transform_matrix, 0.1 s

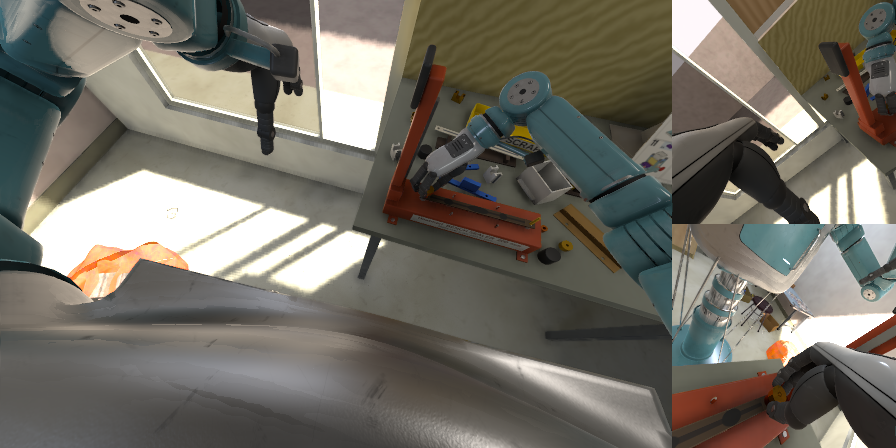R 475 -112 886, -5 8 -100, -53 85 9, 18, tips 14 28 124, 24 60 125, 6 60 125. L 387 158 1107, 0 0 -100, -100 0 0, 96, tips 15 12 123, 21 -106 124, 4 -106 125. Base. Camera 121 15 1360, 42 10 -90, 24 -97 0
right matrix: -0.849 -0.526 -0.046 0.475 -0.528 0.846 0.076 -0.112 -0.001 0.088 -0.996 0.886; gripper: 0.018; thumb: 0.014 0.028 0.124; index: 0.024 0.060 0.125; middle: 0.006 0.060 0.125
left matrix: 0.000 -1.000 0.000 0.387 -1.000 0.000 0.001 0.158 -0.001 0.000 -1.000 1.107; gripper: 0.096; thumb: 0.015 0.012 0.123; index: 0.021 -0.106 0.124; middle: 0.004 -0.106 0.125
base: 0.000 0.000 0.000

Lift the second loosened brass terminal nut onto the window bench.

right matrix: -0.471 -0.879 -0.073 0.475 -0.882 0.470 0.035 -0.113 0.004 0.081 -0.997 0.885; gripper: 0.003; thumb: 0.015 0.036 0.122; index: 0.023 0.055 0.124; middle: 0.006 0.055 0.123
left matrix: 0.000 -1.000 0.000 0.387 -1.000 0.000 0.000 0.158 0.000 0.000 -1.000 1.107
